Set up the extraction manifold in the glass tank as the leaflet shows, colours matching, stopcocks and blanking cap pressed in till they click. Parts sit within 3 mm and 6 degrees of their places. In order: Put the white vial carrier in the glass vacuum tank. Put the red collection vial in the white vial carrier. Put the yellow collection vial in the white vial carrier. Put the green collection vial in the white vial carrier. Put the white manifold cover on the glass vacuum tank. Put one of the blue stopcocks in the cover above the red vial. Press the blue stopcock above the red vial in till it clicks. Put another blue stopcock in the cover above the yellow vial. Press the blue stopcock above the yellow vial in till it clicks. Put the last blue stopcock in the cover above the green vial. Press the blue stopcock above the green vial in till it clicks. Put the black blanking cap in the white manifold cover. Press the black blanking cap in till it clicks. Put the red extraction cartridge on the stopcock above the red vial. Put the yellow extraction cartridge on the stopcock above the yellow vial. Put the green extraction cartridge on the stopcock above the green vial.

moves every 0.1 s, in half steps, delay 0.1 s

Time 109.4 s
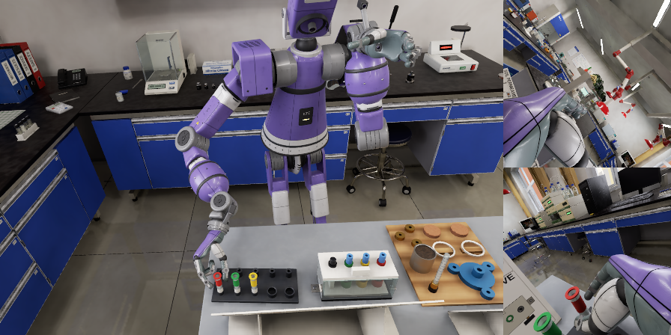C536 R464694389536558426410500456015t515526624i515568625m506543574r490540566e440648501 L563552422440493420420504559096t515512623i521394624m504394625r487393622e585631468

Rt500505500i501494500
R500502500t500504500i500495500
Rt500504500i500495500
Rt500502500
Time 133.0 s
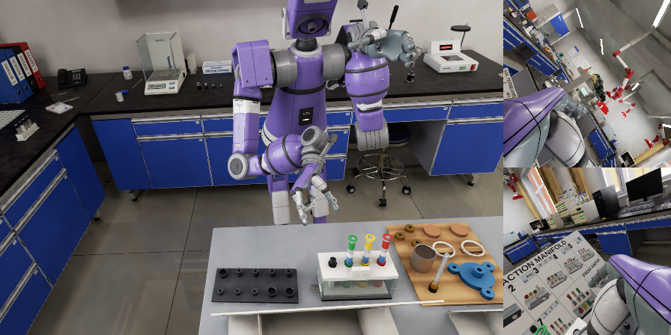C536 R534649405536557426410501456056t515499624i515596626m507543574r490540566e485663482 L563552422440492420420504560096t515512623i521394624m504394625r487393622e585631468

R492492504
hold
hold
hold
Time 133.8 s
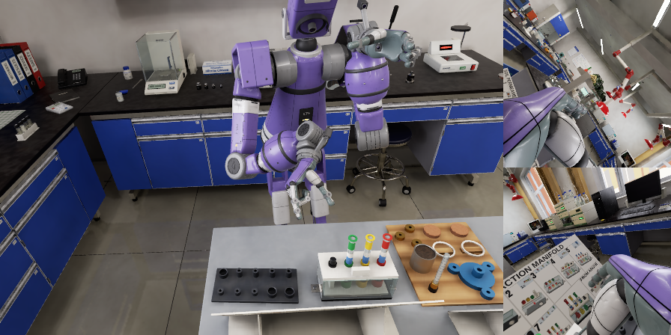C536 R531647407536557426410500456057t515498624i515596626m507543574r490540566e483663482 L563552422440493420420504559096t515512623i521394624m504394625r487393622e585631468

hold
hold
hold
hold
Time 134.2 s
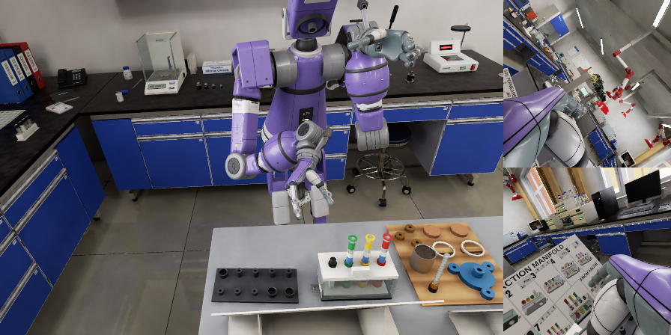C536 R531647407536557426410500456057t515498624i515596626m507543574r490540566e483663482 L563552422440493420420504559096t515512623i521394624m504394625r487393622e585631468

done
